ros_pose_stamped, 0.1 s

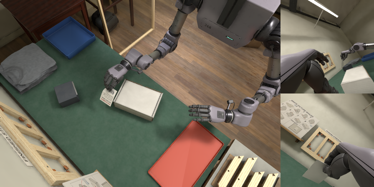R 605 -287 197, 74 -1 -67, 67 -1 74, 0, tips 15 40 124, 21 50 125, 5 52 124, -11 48 120, -28 49 109. L 425 133 202, 35 -73 -59, -44 43 -79, 84, tips 15 3 124, 25 -96 126, 5 -96 126, -15 -96 122, -38 -94 107. Base. Camera 857 89 1047, -35 -25 -90, -63 78 3
right_pose: {position: {x: 0.6053, y: -0.2874, z: 0.1966}, orientation: {x: 0.649, y: 0.643, z: 0.285, w: 0.291}}
right_gripper: {position: 0.0000}
right_thumb: {thumb_x: 0.0146, thumb_y: 0.0400, thumb_z: 0.1236}
right_index: {index_x: 0.0206, index_y: 0.0496, index_z: 0.1245}
right_middle: {middle_x: 0.0050, middle_y: 0.0525, middle_z: 0.1237}
right_ring: {ring_x: -0.0109, ring_y: 0.0485, ring_z: 0.1203}
right_little: {little_x: -0.0284, little_y: 0.0486, little_z: 0.1090}
left_pose: {position: {x: 0.4252, y: 0.1330, z: 0.2021}, orientation: {x: -0.287, y: 0.845, z: -0.448, w: 0.053}}
left_gripper: {position: 0.0837}
left_thumb: {thumb_x: 0.0149, thumb_y: 0.0027, thumb_z: 0.1244}
left_index: {index_x: 0.0250, index_y: -0.0961, index_z: 0.1256}
left_middle: {middle_x: 0.0050, middle_y: -0.0957, middle_z: 0.1255}
left_ring: {ring_x: -0.0152, ring_y: -0.0962, ring_z: 0.1219}
left_little: {little_x: -0.0381, little_y: -0.0945, little_z: 0.1066}
base: {forward: 0.0000, left: 0.0000, turn_left: 0.000}

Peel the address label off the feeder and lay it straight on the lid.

right_pose: {position: {x: 0.6055, y: -0.2881, z: 0.1970}, orientation: {x: 0.648, y: 0.643, z: 0.286, w: 0.291}}
right_thumb: {thumb_x: 0.0173, thumb_y: 0.0531, thumb_z: 0.1190}
right_index: {index_x: 0.0198, index_y: 0.0386, index_z: 0.1195}
right_middle: {middle_x: 0.0050, middle_y: 0.0484, middle_z: 0.1221}
right_ring: {ring_x: -0.0111, ring_y: 0.0483, ring_z: 0.1203}
right_little: {little_x: -0.0287, little_y: 0.0489, little_z: 0.1090}
left_pose: {position: {x: 0.4257, y: 0.1323, z: 0.2017}, orientation: {x: -0.287, y: 0.845, z: -0.449, w: 0.053}}
left_gripper: {position: 0.0831}
left_thumb: {thumb_x: 0.0151, thumb_y: 0.0018, thumb_z: 0.1243}
left_index: {index_x: 0.0248, index_y: -0.0961, index_z: 0.1256}
left_middle: {middle_x: 0.0050, middle_y: -0.0956, middle_z: 0.1254}
left_ring: {ring_x: -0.0152, ring_y: -0.0958, ring_z: 0.1218}
left_little: {little_x: -0.0382, little_y: -0.0950, little_z: 0.1076}
base: {forward: -0.0562, left: -0.0144, turn_left: 0.090}
